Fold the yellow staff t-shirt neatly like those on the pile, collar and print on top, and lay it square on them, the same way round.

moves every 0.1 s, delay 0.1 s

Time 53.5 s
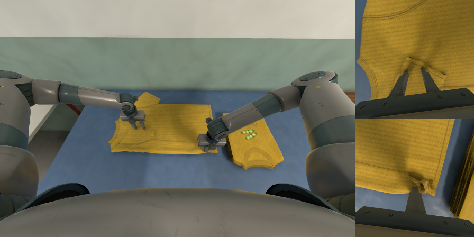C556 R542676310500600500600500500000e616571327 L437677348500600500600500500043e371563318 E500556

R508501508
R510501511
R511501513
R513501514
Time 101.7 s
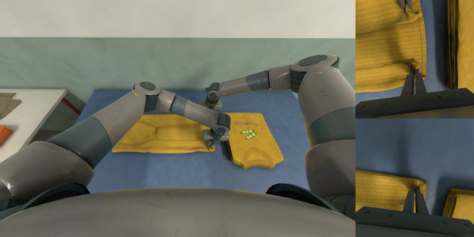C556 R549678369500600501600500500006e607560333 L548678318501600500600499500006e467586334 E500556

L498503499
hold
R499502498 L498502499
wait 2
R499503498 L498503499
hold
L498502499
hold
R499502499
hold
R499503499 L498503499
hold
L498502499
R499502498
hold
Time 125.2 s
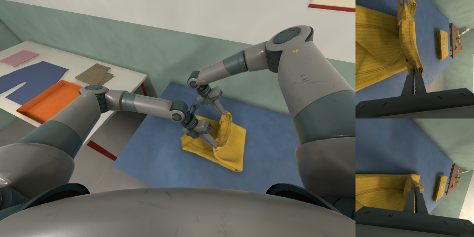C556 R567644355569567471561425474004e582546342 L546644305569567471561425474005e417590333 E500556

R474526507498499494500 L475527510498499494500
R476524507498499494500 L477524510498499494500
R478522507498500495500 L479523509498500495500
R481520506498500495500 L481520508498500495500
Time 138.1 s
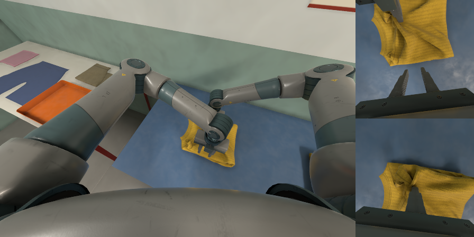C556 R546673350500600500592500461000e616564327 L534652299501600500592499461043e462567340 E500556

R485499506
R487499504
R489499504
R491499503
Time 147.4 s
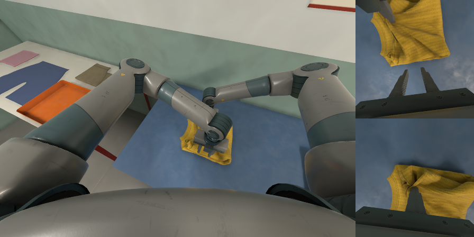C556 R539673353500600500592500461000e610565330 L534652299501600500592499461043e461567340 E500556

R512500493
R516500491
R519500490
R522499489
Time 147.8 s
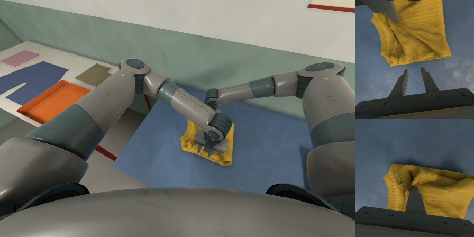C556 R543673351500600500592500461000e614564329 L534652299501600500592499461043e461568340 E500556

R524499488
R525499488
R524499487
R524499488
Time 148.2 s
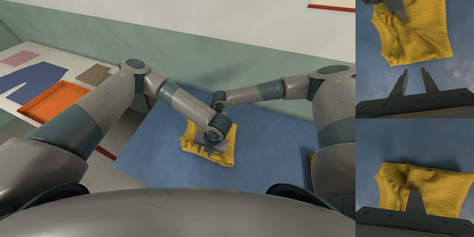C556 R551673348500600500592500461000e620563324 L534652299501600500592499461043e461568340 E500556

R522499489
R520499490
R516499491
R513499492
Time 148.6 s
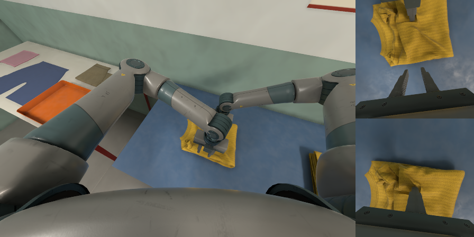C556 R558673345500600500592500461000e627563319 L534652299501600500592499461043e461568340 E500556

R510498493
R509498495
hold
hold
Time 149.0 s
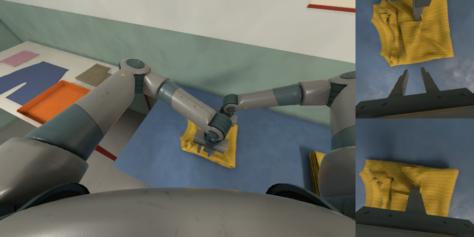C556 R562673342500600500592500461000e631562317 L534652299501600500592499461043e461568340 E500556

hold
hold
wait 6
R499496499 L496499501
R499492499500500500510 L492499504
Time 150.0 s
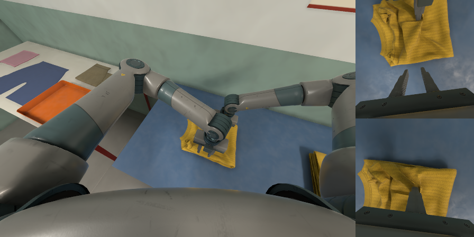C556 R563673342500600500592500461000e631562316 L534652299501600500592499461043e461568340 E500556

R499488499500500500507e502491500 L488498507500500499500
R499485499500500500509e502489500 L484498509
R499482499 L480497512499500498500
R500479499500500500505 L476497514499500497500
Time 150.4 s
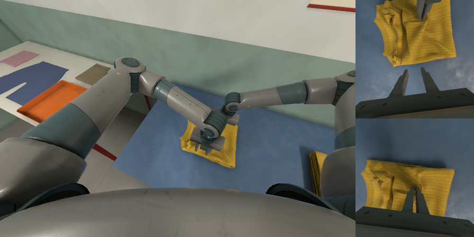C556 R563670342500600500592500461008e632560316 L530652302501600500592499461043e457567341 E500556

R500476500 L471497518499500497500
R500474500499500500507 L468496521499500497500
R501473502497500501500 L464496523498500496500
R503473504496500501508 L461496525498500496500
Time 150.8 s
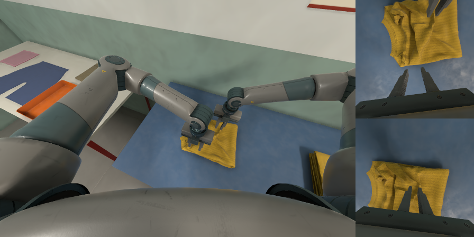C556 R564662343500600500592500461020e633556315 L521651308505600498592495461043e444566343 E500556

R506474507495500502500 L459496526498500496500
R507474509495500502506 L459495526498500496500e440491494
R509476512495500502500 L461495525499500496500e443490492
R510478514496500502505 L463496524499500496500e447491490
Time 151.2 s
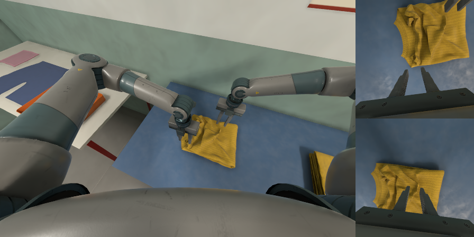C556 R566654345497600494592500461034e635551313 L509650316510599496592490461043e425564342 E500556

R511482514496500502500 L466496522499500497500
R510485514496500501503 L470497519499500497500
R509489512497500501500 L475497516
R507491510498500501500 L479497513499500498500
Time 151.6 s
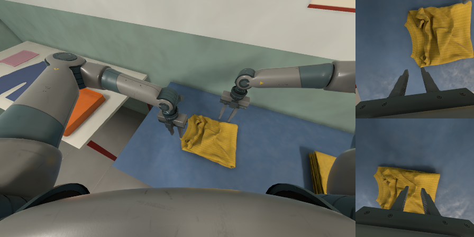C556 R569648350495599490592500461042e637548312 L498649323513599494591485461043e409561339 E500556

R507493509498500501500 L483497511499500498500
R505494507 L486498508
R503496505
R501497502500500500503 L495499502
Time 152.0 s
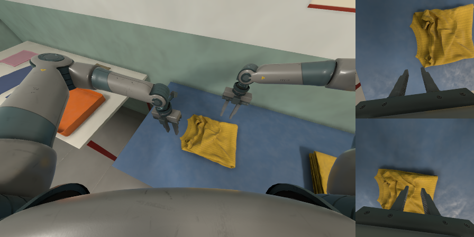C556 R572646353494599487592500461042e637547312 L493649327515599493591483462043e400561336 E500556

hold
hold
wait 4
R498499499
R496499500 B500499499
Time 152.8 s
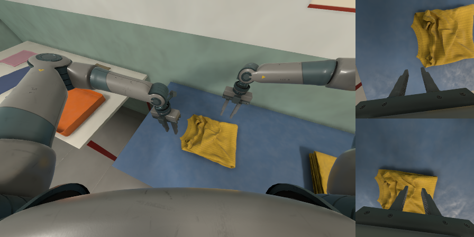C556 R572646354494599487592500461045e637547312 L492648328515599493591483462043e399560335 E500556

R493499501 B499497497
R490499503500499500500e490498510 B498495496
R488499504 B498494494
R484499505500498500500 L500499498 B498493493
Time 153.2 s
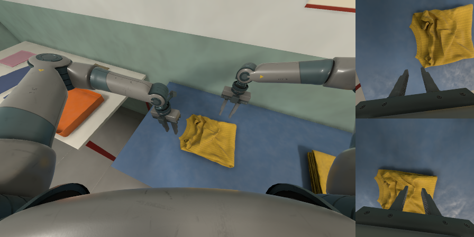C556 R570646354494599487592500461045e635548313 L492649328515599493591483462043e399561335 E500556

R479499507500498500500 B498492492
R475499509500497500500 B497490491
R472499509500497500500 B496489489
R471499509500497500500 B496488488
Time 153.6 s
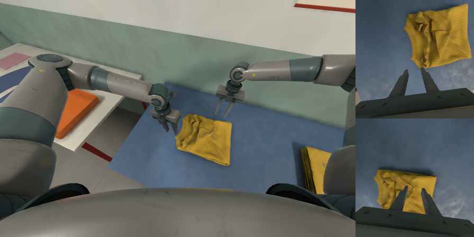C556 R564647357495599487593500464045e630548318 L492649327515599493591483462043e399561335 E500556

R468499509500497500500 B496488487
R465499511500497500500 B496487487
R463499512500496500500e466501523 Le499501500 B496486486
R461499512501496500500 B495485485
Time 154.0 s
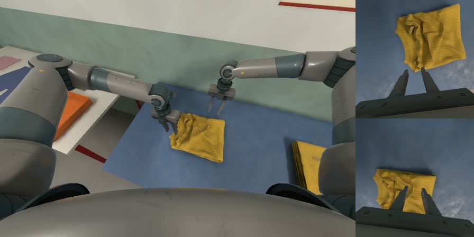C556 R553647361495599486594500467045e621548325 L492649328515599493591483462043e398561335 E500556

R460499512501496500500 B495484485
R459499511501496500500 B495484485
R457498510500496500500 B495484484
R456499511500496500500 B495484483
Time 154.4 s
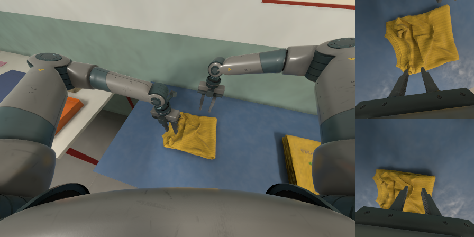C556 R540646365496599487596500472045e610548332 L492648327515599493591483462043e398560335 E500556

R456499510500496500500 B495484484
R457499510501496500500 B495484485
R458499509501496500500e460503515 B495485485
R459499508501496501500e460502514 B495485485
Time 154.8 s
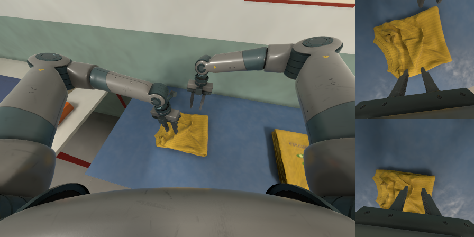C556 R526646368497599486597499476045e598549337 L492648327515599493591483462043e398560335 E500556

R460499507500496501500e461503512 B495486485
R462499506500496500500e462506510 B496486486
R464499506500497500500e463508509 B496487487
R466499505500497500500e466506507 B496488489
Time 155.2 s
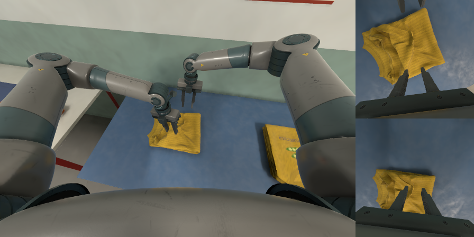C556 R513646371497599486598500480045e585549341 L492648327515599493591483462043e398560335 E500556

R469499505501497500500 B496489489
R471499503501497500500 B497490490
R475500502 B498491491
R479499502500498500500 B498493493
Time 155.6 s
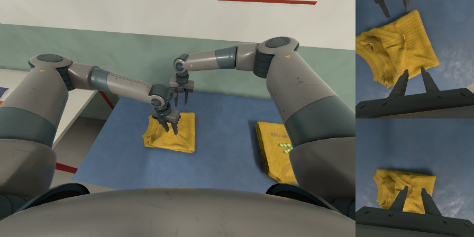C556 R503647373498599486599500484045e576552343 L492649327515599493591483462043e399561335 E500556

R482499502 B498494494
R486499501 B498496496
R490498500501499500500 B499497497
R494499500
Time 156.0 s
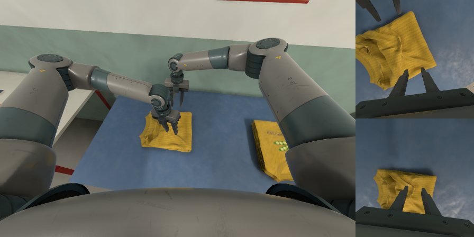C556 R498647373498599486599500485045e570553344 L492650327515599493591483462043e399561335 E500556

hold
hold
hold
hold
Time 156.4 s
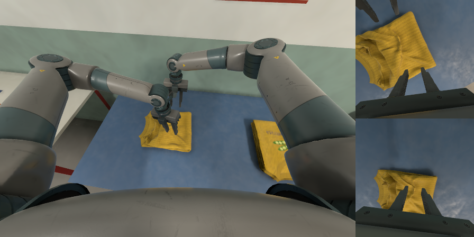C556 R497647374498599486599500486045e569553344 L492650327515599493591483462043e400561335 E500556

hold
R502500498 L502500498
R503502498 L504502498500499501500
R505504498501500500500 L506503497500498501500
R506505498 L507504496501497502500
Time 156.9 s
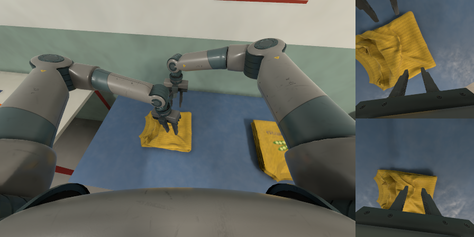C556 R497648374498599487599500486045e569554344 L493650327515599493591483462043e400561335 E500556

R508505498502500500500 L509505495501497502500
R508506497502500500497 L511506494501497502500
R510508497503500500500 L513507494501496502500
R512510497 L514508493501495503497
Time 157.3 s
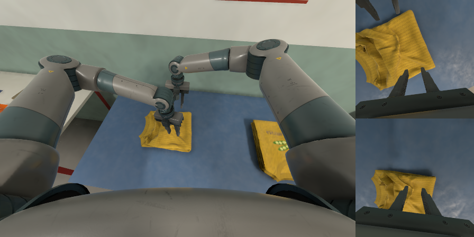C556 R499650373499599489599500486042e571554343 L496652326513599495593486465043e404563337 E500556

R513511497503499500500 L516510492501494504500
R514512497503499500500 L517511492501494504500
R515513497503499499500 L518512491501494504500
R516514496503500499500 L519511490501493504500
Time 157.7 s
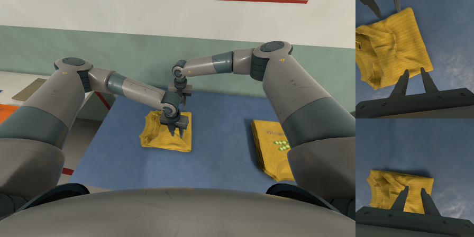C556 R503654373499600492599500486042e575555343 L501655324510599496595490471040e412566339 E500556

R515514496503500500497 L519512490502493504500
R515513496504500500500 L518512491502493504500
R515512497 L517511491501494504500
R513511497503500500500 L516510492501495503500
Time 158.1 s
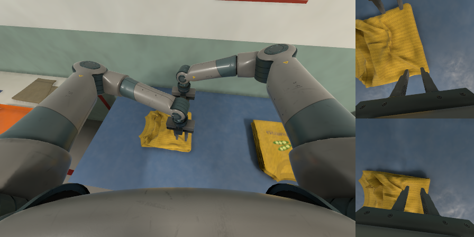C556 R508659372499600495599500487039e579557342 L506659321505600498597495478040e422570340 E500556

R511510497503500500500 L514509493501495503500
R510509497 L512508493501495502500
R508507497502500499500 L510506494501496502500
R507506498 L508505495501497502500e515502501
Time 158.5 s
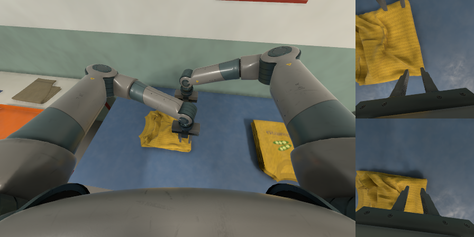C556 R512662371499600498599501487039e583558341 L511663319502600499599498484040e430573341 E500556

R505505498501500499500 L507504496
R504504498501500500500 L505503497500498501500
R503502498 L504501497
hold
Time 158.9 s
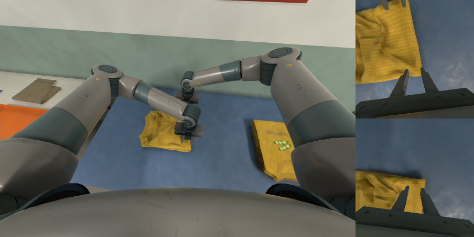C556 R514664371500600499599500487039e584559341 L513664318500600500599500487040e434574341 E500556

hold
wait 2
R500500499 L499501500
R500502500 L500502500
R501504500 L500504499
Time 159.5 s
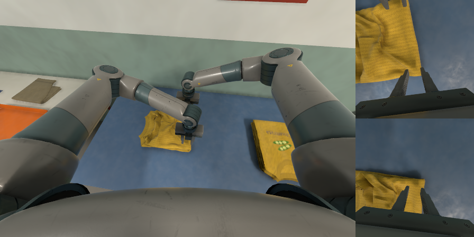C556 R514664371500600500599500487039e585559341 L514664318500600500599500487040e435574341 E500556

R501505500 L500506499
R501506500 L500507499
R501506500501499500497 L500507499501500500497
R501506500 L501507499
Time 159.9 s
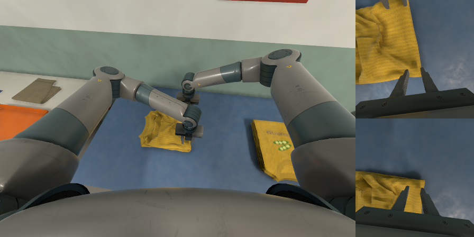C556 R515666371500600500599500487039e584560341 L514666318500600500599500487040e435575341 E500556

R501506499 L501507499
R501506500 L501507499
R501507500 L500506499
R501507500 L500506499
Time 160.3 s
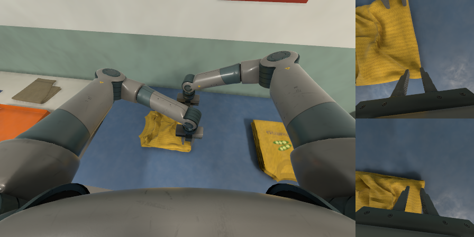C556 R515668371500600500599500487036e584562341 L514668318500600500599500487037e436577340 E500556

R501507500 L500506499
R501506500 L501507499
R501506500 L501507499
R501506500 L501507499500500500497
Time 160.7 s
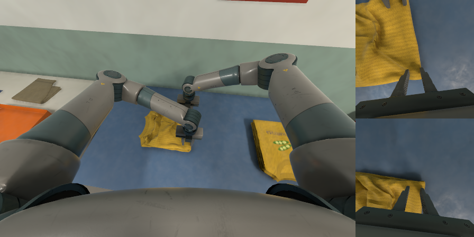C556 R515671372500600500599500488036e584563340 L514671318500600500599500487037e436579340 E500556

R501507500500500499497 L501507499
R501507500500500499509 L500507499500500500490
R501506500 L500506500
R501506500 L500506500500500500510
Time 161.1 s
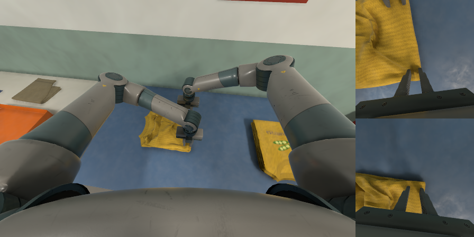C556 R516673372500600500599500487033e583565340 L515673318500600500599500487026e437581339 E500556

R501506500 L500506500
R501505499 L501506499
R500503499
hold
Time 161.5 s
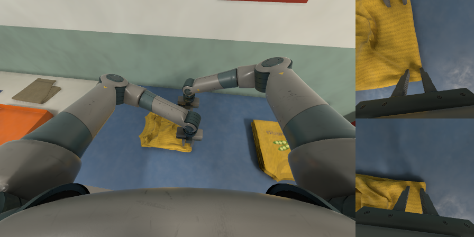C556 R516675372501600500599499487035e583566340 L515675318500600500599500487036e437582339 E500556

hold
L499500499
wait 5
R500500499
hold
hold
R501499499
hold
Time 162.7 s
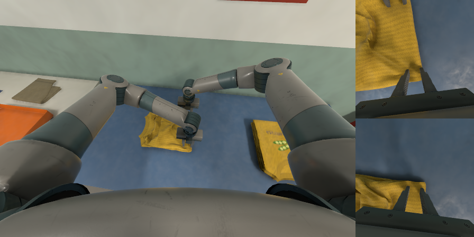C556 R516676372501600500599500487035e583567340 L515676318500600500599500487036e437582339 E500556

hold
hold
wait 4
R499501499 L500501499
R499502499
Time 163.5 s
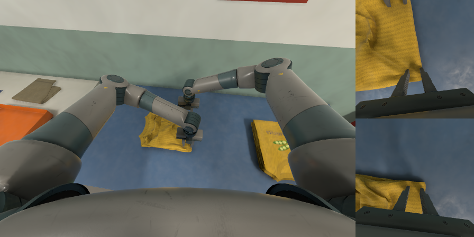C556 R517676373500600500599500487035e583567340 L515676318500600500599500487036e437582339 E500556

R499503499 L500502499
R500504499
R500504499
L500501499
